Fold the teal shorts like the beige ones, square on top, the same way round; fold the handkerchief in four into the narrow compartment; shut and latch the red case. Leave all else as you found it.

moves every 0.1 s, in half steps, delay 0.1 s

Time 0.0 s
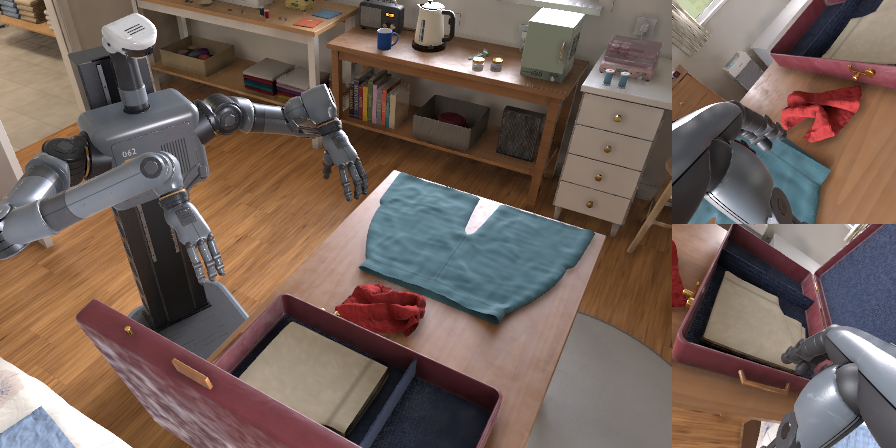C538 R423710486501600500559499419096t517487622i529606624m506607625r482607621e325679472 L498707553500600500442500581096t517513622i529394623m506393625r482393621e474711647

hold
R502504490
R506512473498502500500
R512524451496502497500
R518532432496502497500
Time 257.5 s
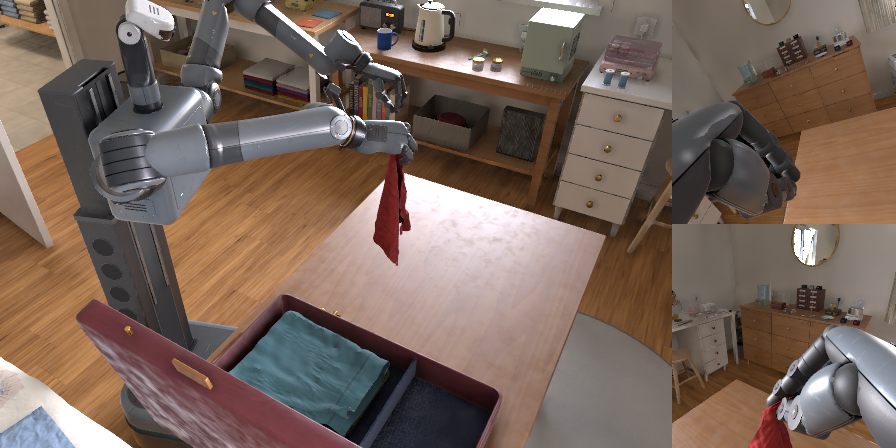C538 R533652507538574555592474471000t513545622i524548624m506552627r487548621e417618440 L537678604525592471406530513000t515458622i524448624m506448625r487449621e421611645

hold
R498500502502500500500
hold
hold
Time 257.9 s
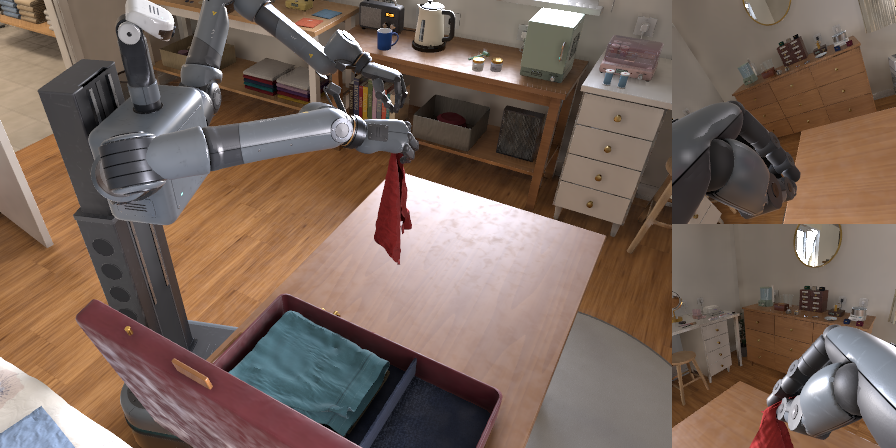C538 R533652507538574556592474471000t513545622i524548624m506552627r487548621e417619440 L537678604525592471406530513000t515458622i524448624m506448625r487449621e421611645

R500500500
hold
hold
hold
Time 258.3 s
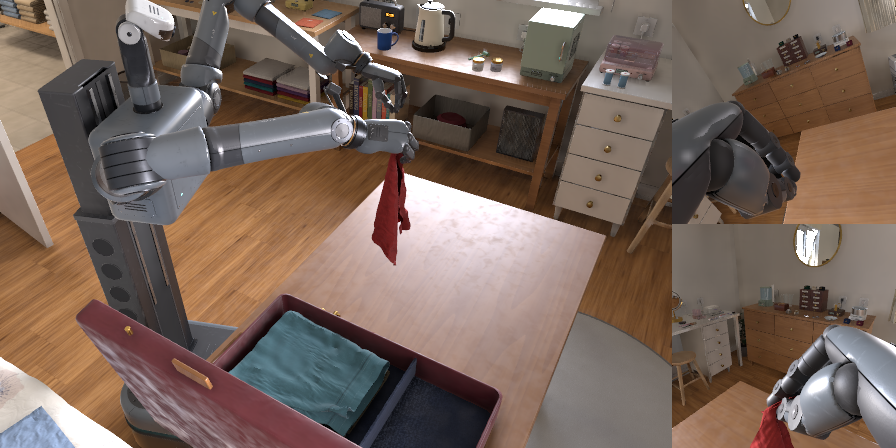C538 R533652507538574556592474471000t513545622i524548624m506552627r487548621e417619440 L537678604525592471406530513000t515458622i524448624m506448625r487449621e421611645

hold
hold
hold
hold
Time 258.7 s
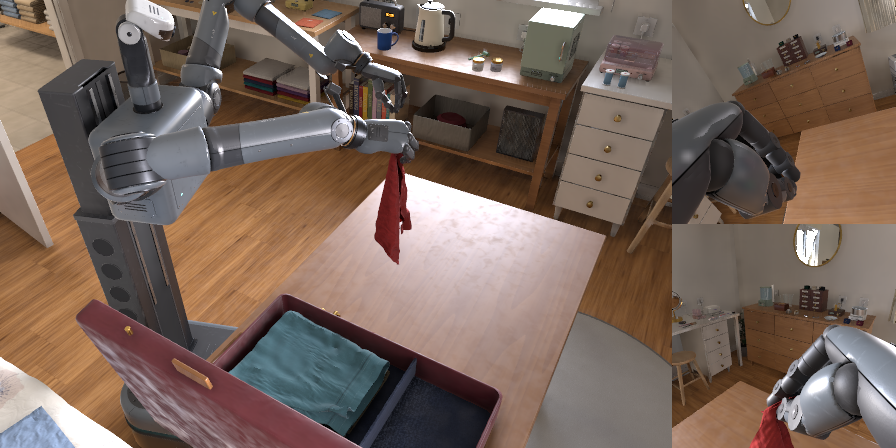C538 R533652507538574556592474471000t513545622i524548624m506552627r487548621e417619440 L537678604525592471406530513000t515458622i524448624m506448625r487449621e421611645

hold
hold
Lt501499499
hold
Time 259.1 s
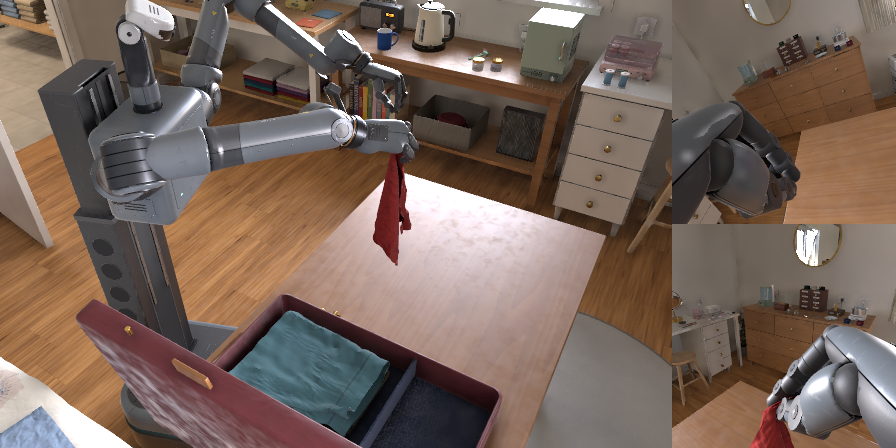C538 R533652507538574556592474471000t513545622i524548624m506552627r487548621e417619440 L537678604525592471406530513000t515458622i524448624m506448625r487449621e421611645

hold
hold
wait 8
L498504500
L498510500496498501500
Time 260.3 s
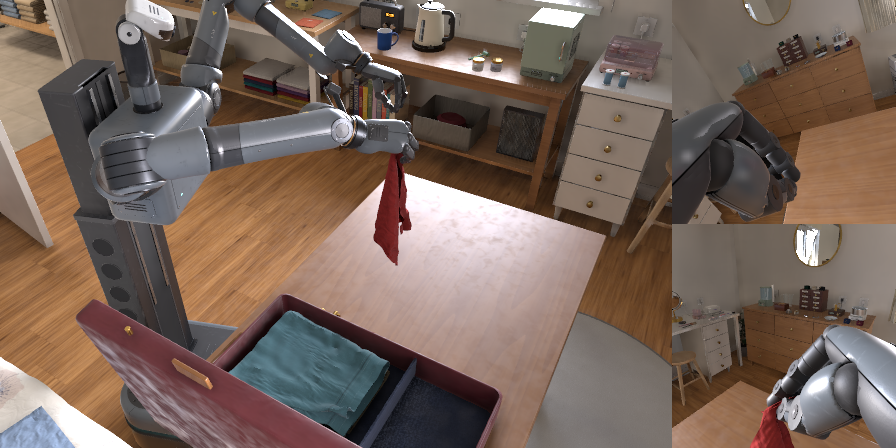C538 R533652507538574556592474471000t513545622i524548624m506552627r487548621e417619440 L537678604525592471406530513000t515459622i524448624m506449625r487449621e421611645

L498518502493498503500
L496526501491498502500
L493534496489498504500
L492540490487496505500i500502499
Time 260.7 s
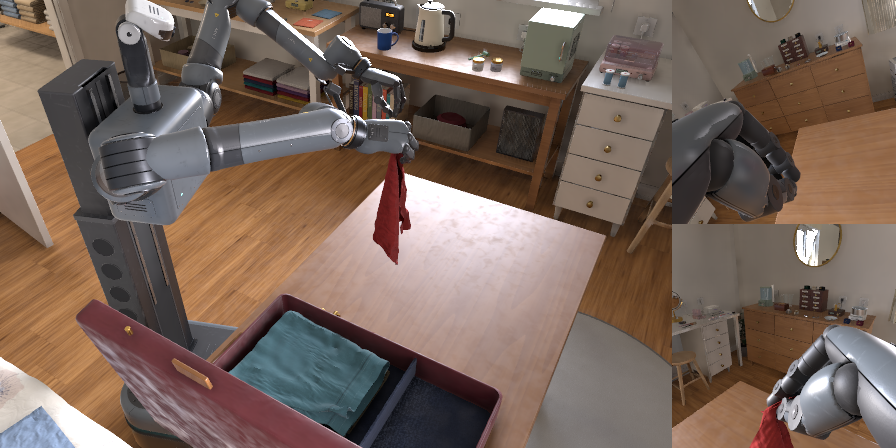C538 R533652507538574556592474471000t513545622i524548624m506552627r487548621e417619440 L536682604524591466405529510000t515459622i524448624m506449625r487449621e421615650

L491546486487496505500t501498500
L488548479484498507500
L486550471480498506500i500502500
L485552462480498506500
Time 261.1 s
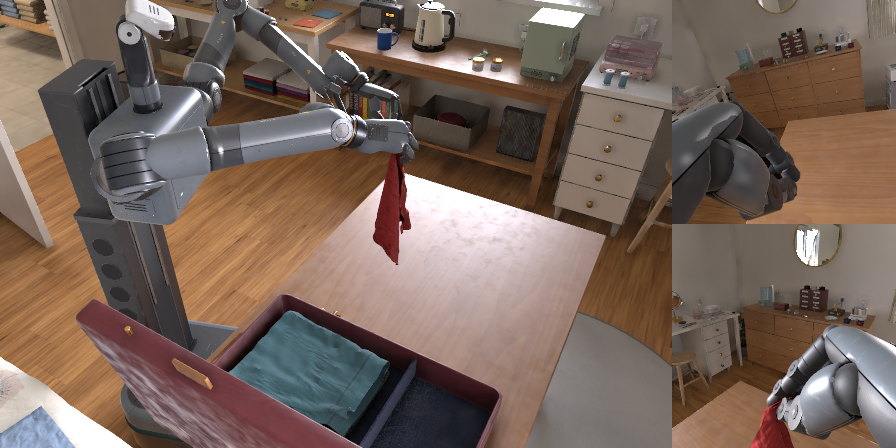C538 R533652507538574556592474471000t513545622i524548624m506552627r487548621e417619440 L533694599520587455403525504000t515458622i524448624m506449625r487449621e423633662

L484550450480500506500
L481546443478500508500
L481536435478500506500
L478530428478500506500
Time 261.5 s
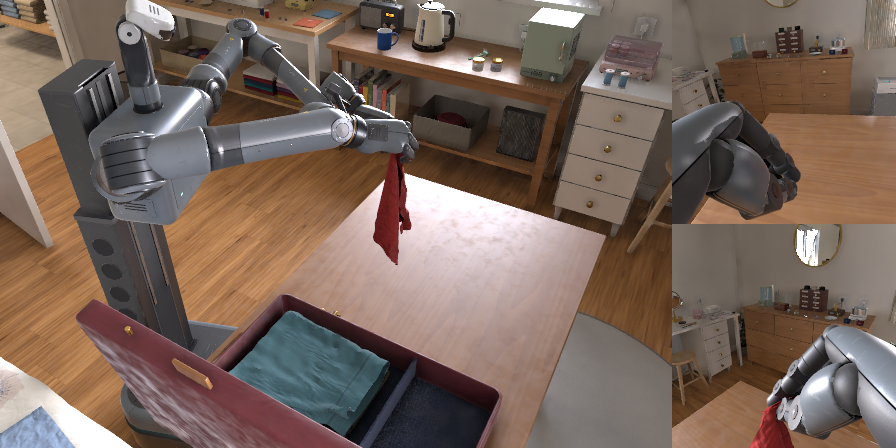C538 R533652507538574556592474471000t513545622i524548624m506552627r487548621e417619440 L529703586516580442402520500000t515459622i524449625m506449625r487449621e426656669

L478522428478500506500
L476514426479502504500e514600493
L476508426481502504500e513600484
L477500430481502504500e513592478
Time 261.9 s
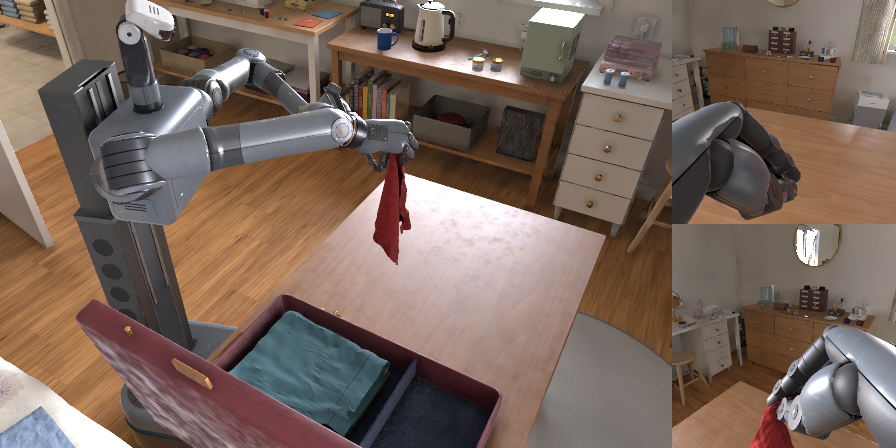C538 R533652507538574556592474471000t513545622i524548624m506552627r487548621e417619440 L523707570512570430401515499000t515459622i524449625m506449625r487449621e430678668

L478494436483502503500e511582474
L481492443485502503500e509570473
L483490452487502502500e507558475
L485490462489502502500e505546476
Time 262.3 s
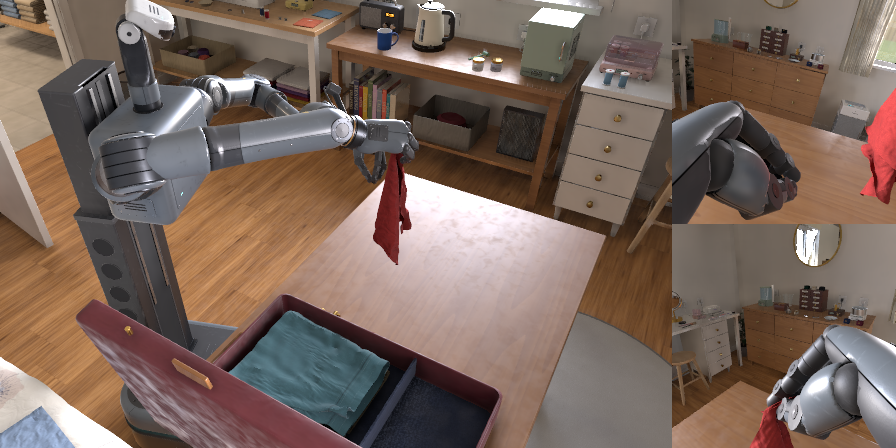C538 R533652507538574556592474471000t513545622i524548624m506552627r487548621e417619440 L519705557509562422401513499000t515459622i524449625m506449625r487449621e432694662

L488490471491502502500e504536482
L492492480494500501500e503522486
L496496489496500499500e501512494
Le500504498
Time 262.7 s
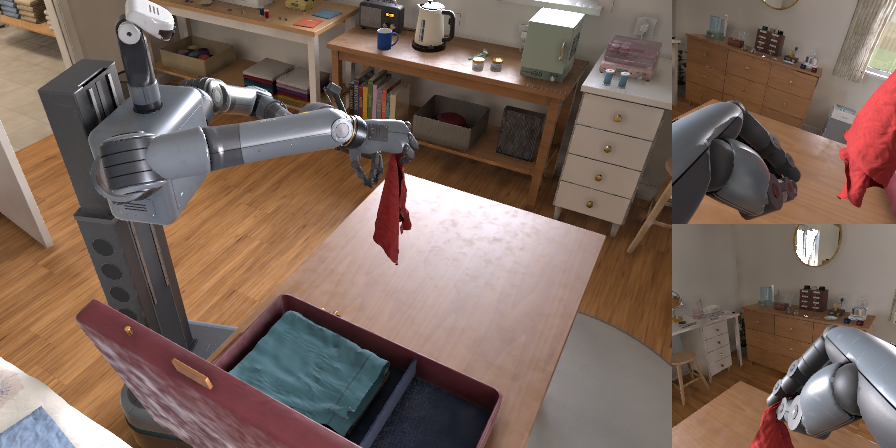C538 R533652507538574556592474471000t513545622i524548624m506552627r487548621e417619440 L517703552508558419401512499000t515459622i524449625m506449625r487449621e432699659

hold
hold
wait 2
R500500500500496500500 Lt500501500i500499500m500499500r500498500
R500500500500492500500 Lt500510501i501488502m500492501r499491501
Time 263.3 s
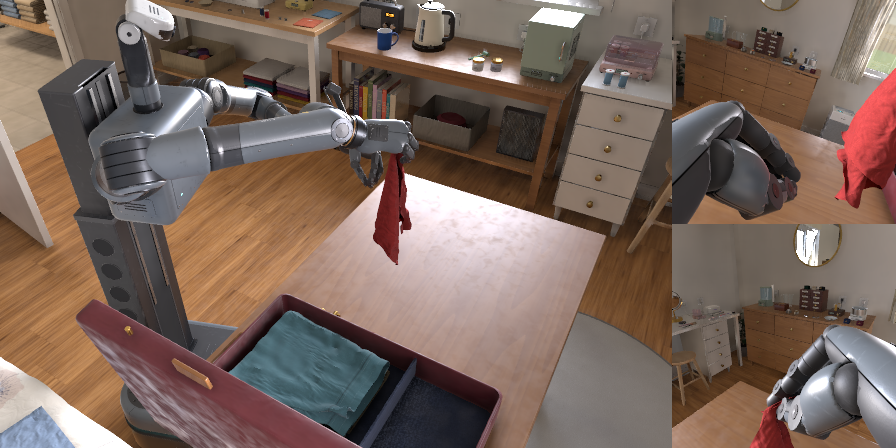C538 R533652507538574556592474472000t513545622i524548624m506552627r487548621e417619440 L517703552508558419401512499000t515459622i524449625m506449625r487448621e432700659

R498500500500488500500 Lt500521501i502479501m500481500r498480501
R498498500500486498500 L500500500t500522501i502479500m500478501r499484500
R498498500500484498500 Lm500485499r499491499
R500500500500482500500 Lt501506500i501494499r499493499
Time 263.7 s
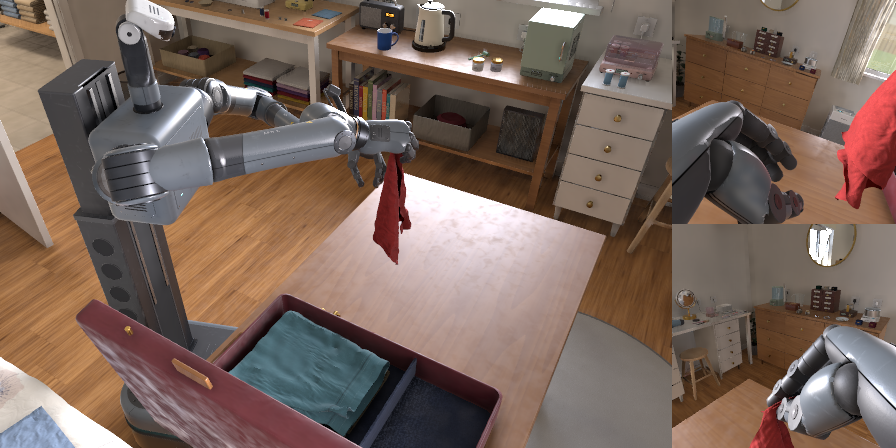C538 R533652508533574559595474480000t513545622i524548624m506552627r487548621e418625437 L517703552508558419401512499034t515479624i526428626m506428625r485431621e432700659

R500500500502482500500
R500500502502482500500t508527486
R498498500500484498500 Lt501499500
R498500502500484498500 Li500501500
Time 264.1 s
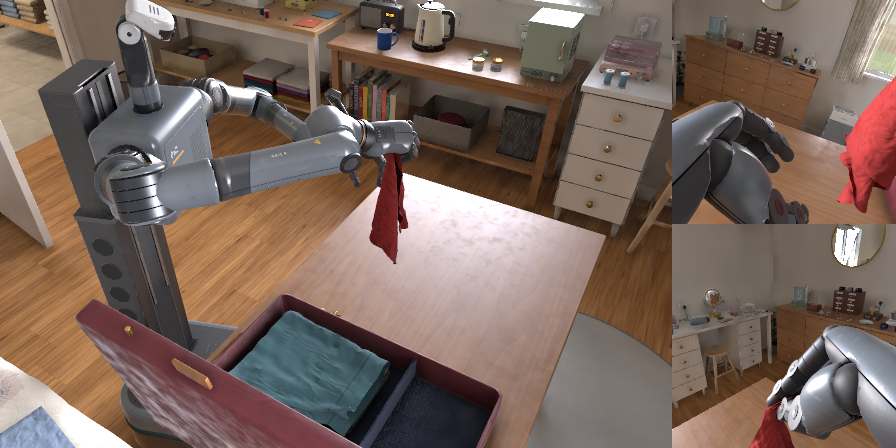C538 R532652508524574563596474493000t513546621i524548624m506553627r487548621e421632434 L517703552508558419401512499041t516482624i526424625m506425624r485425621e432700659

R498500502500482500500
R500500500500482500500
R500500500500484500500
R498498502500484500500e515532497
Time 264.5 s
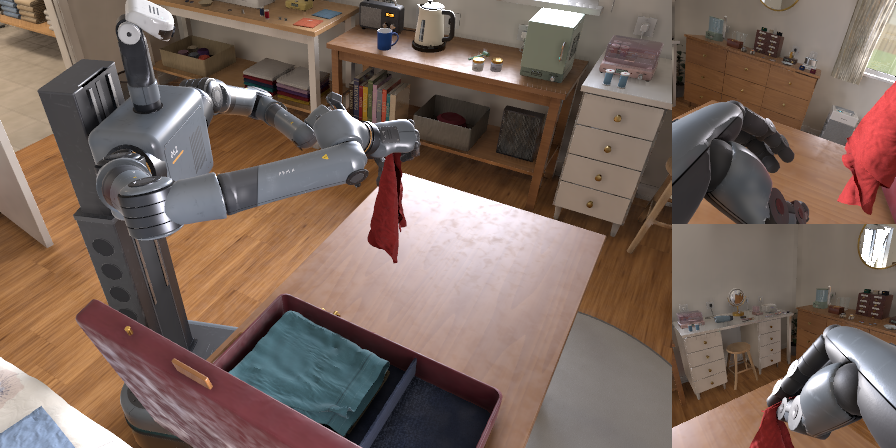C538 R532652508517574565596474505000t513546621i524548624m506553627r487548621e423638433 L517703552508558419401512499040t517481624i526425625m506425624r485425621e432700659

R496498507500482498500e525550499
R500500502500482498500e529566500
R500500498502486500500e528562504
R501500496502492500500e523548507
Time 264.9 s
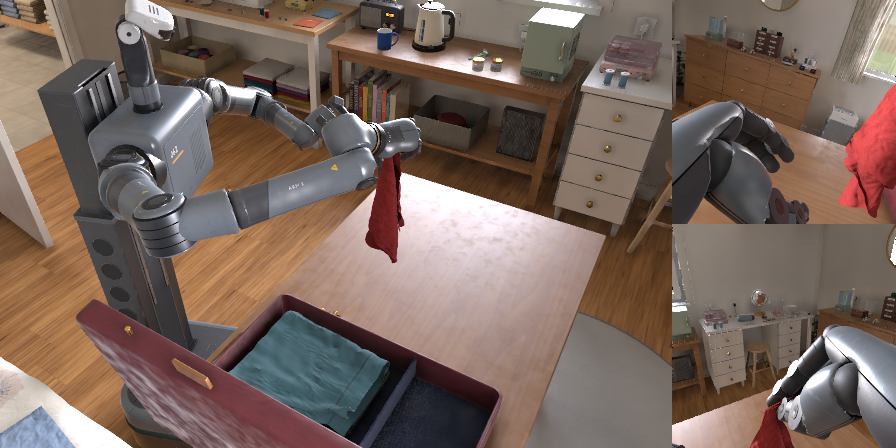C538 R531651509509574567595473517000t513546621i524548624m506553627r487548621e429650433 L517703552508558419401512499040t517481624i526425625m506425624r485425621e432699659

R498500498500496500500e511526504
Re502508500
hold
hold
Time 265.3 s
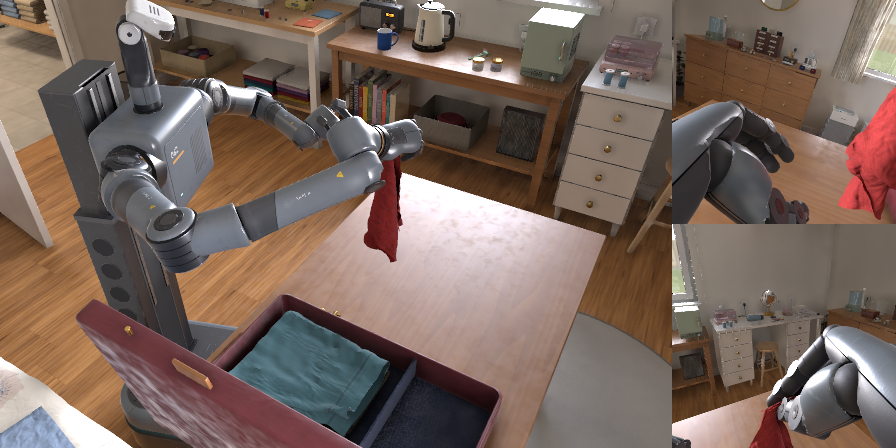C538 R531652508507574567595474520000t513546621i524548624m506553627r487548621e430653434 L517703552508558419401512499040t517481624i526425625m506425624r485425621e432700659

hold
hold
hold
hold
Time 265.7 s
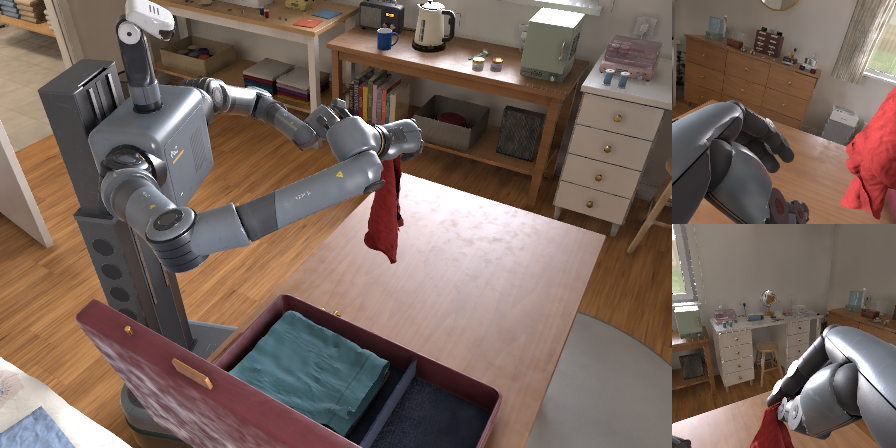C538 R531652509507574567595474519000t513546621i524548624m506553627r487548621e430653434 L517703552508558419401512499040t517481624i526425625m506425624r485425621e432699659

hold
hold
L500502500
R500498500500504500500 L500508500498500502500
R500496500500508500500 L500514500496498501500
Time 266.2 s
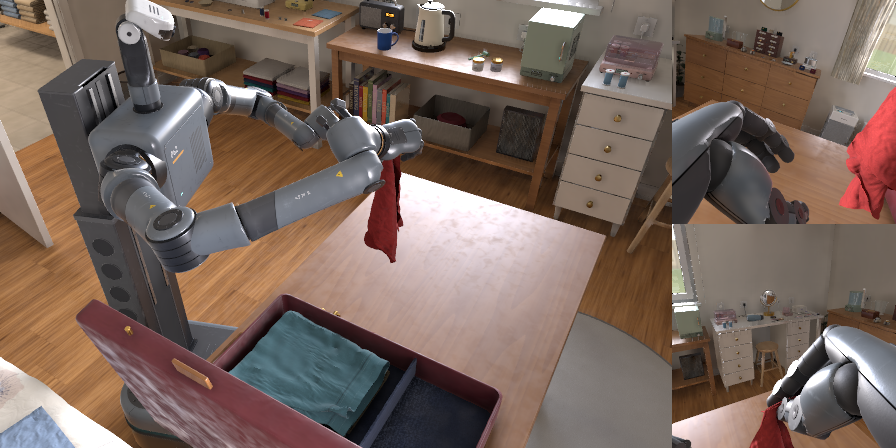C538 R531652508507574567595474518000t513546621i524548624m506553627r487548621e430653434 L517704552508558419401512499040t517481624i526425625m506425624r485425621e432700659

R498494502500514500500 L500522500492496500500
R496494501500518500500 L500530500490496500500
R498492500500520500500 L500532498487496502500
R498492502500518500500 L501532494487496502500
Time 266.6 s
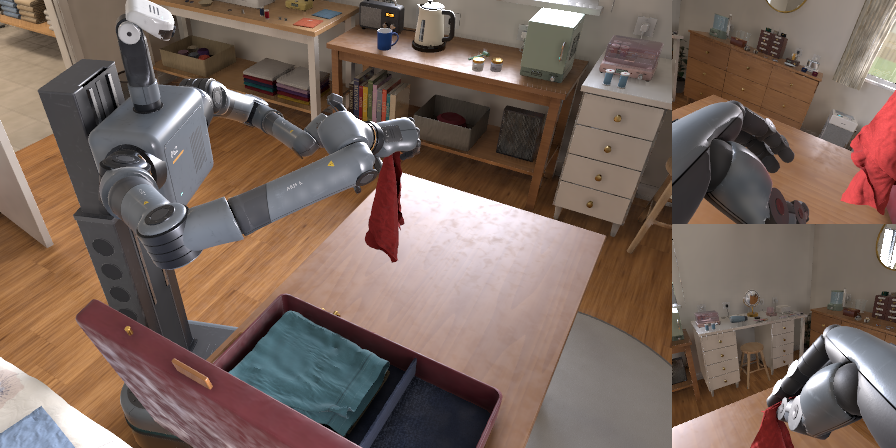C538 R531650509516574566596474506000t513546621i524548624m506553627r487548621e427648432 L517709552510552415401511495040t517481624i526425625m506425624r485425621e427707656

R498492502500518500500 L503530495487496502500
R498494500500520502500 L503530495487496502500
R498492500500520502500 L504528493487496502500
R498492502498520500500 L504528491489496502500
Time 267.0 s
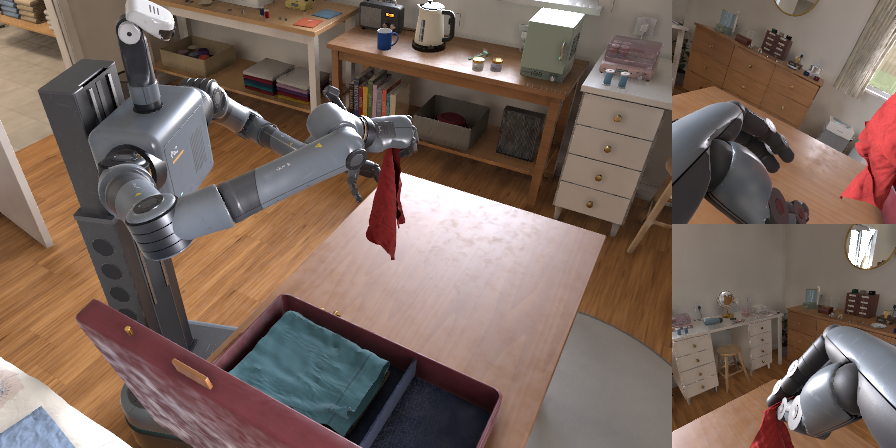C538 R531649509524574563596474493000t513546621i524548624m506553627r487548621e424643432 L518715550512544411401509491040t517481624i526425625m506425624r485425621e423715651

R498494502498520500500 L506526491490498500500
R498494502500520500500 L506524491488498500500
R498494502500520500500 L506524489487496502500
R498494500500520500500 L507522487487496502500
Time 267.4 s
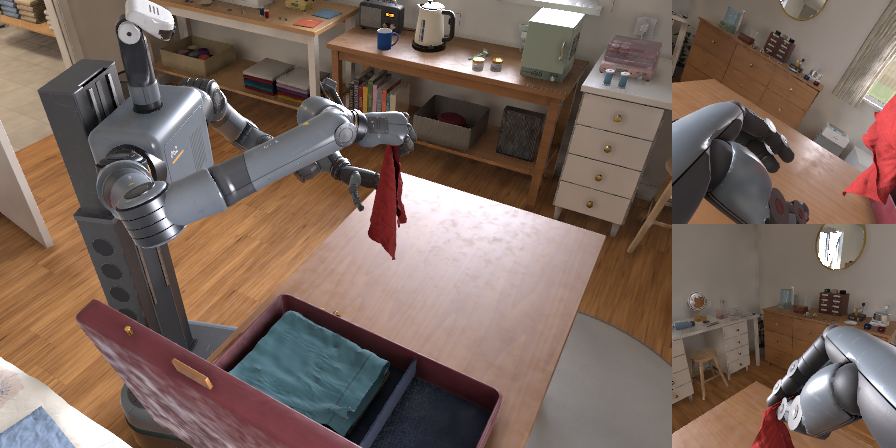C538 R531647509534574559594474479000t513546621i524548624m506553627r487548621e422637433 L520721548514536408401507488040t517481624i526425625m506425624r485425621e420721645

R498494500500520502500 L507520487487496502500
R498492502500520502500 L507520487489496502500
R497494504498520500500 L507518487490496500500
R498494502498520500500 L507518485488494500500
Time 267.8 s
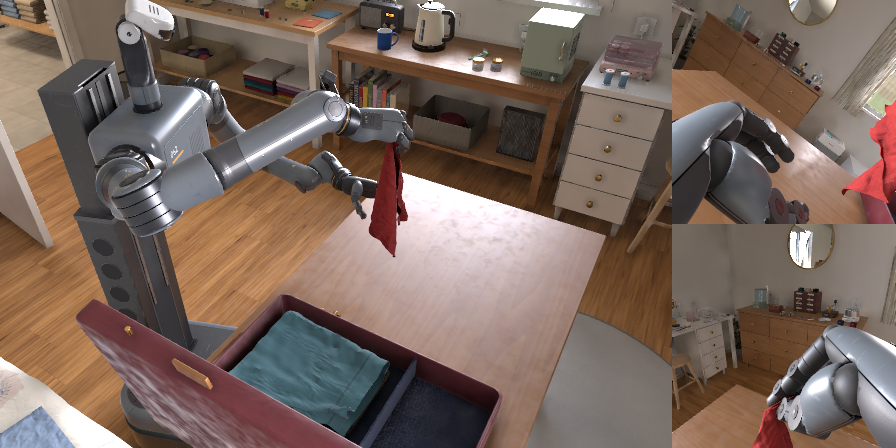C538 R531646509542574553590474465000t513546621i524548624m506553627r487548621e421632434 L521724545516528405401505485040t517481624i526425625m506425624r485425621e417727638

R498494502500520500500 L508518479487494502500
R500494500500520500500 L509516473489494502500
R500494500500520500500 L510514469490496500500
R497494504500520500500 L511514467490496500500
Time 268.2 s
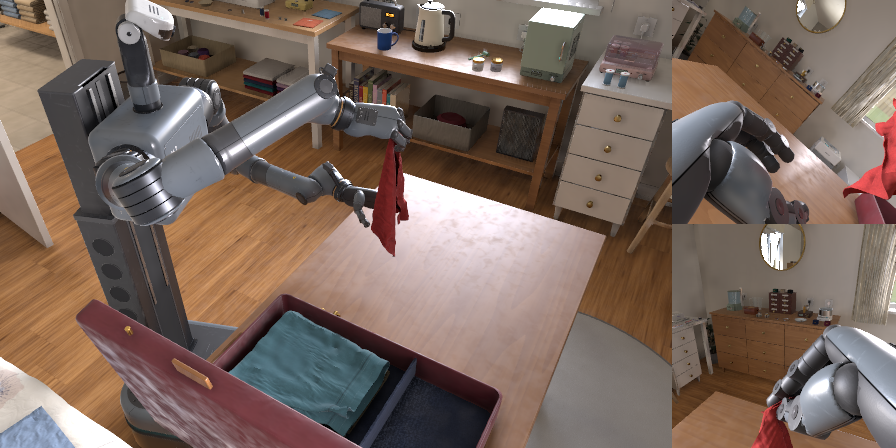C538 R531645508549574546584474452000t513545621i524548624m506553627r487548621e422629437 L523728539519519404402503481040t517481624i526425625m506425624r485425621e415733628

R497496504500520500500 L513514464490494500500
R498494502500520500500 L514512462490494500500
R498494502500520502500 L515510458490494500500
R500496502500520502500 L515510458490494500500
